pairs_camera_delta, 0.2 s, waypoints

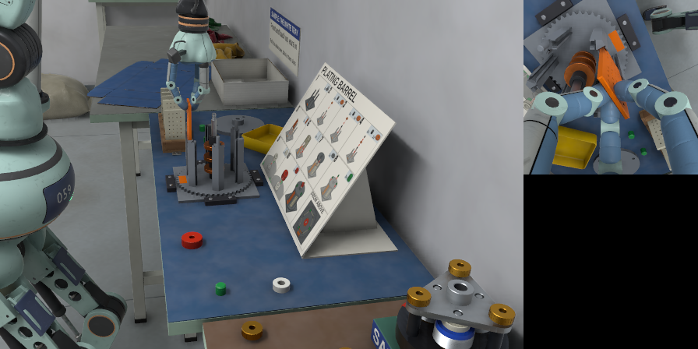R -148 -149 1171, -8 91 40, -68 -35 64, 1, tips 0 -7 146, 10 6 147, -6 3 146. Base. Camera 556, 3 -90 -43

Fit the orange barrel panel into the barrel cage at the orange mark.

position x=-1 y=+33 z=+15 grip=+7 thumb thumb_x=+0 thumb_y=+15 thumb_z=-9 index index_x=-22 index_y=-14 index_z=-16 middle middle_x=+19 middle_y=-7 middle_z=-12 | base forward=+0 left=+0 turn_left=+0.0
